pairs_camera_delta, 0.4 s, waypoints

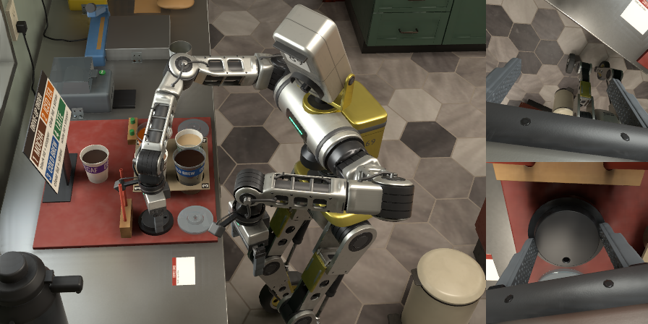R -244 152 1875, -3 72 70, -33 -66 67, 79. L 9 201 1525, -3 71 70, -40 -65 65, 110. Base. Camera 1461, 3 -71 -70

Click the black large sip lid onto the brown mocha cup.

R: position x=+1 y=-27 z=-26 rotation rx=+0.5 ry=+0.3 rz=+0.0 grip=-5 | base forward=+0 left=+0 turn_left=+0.0
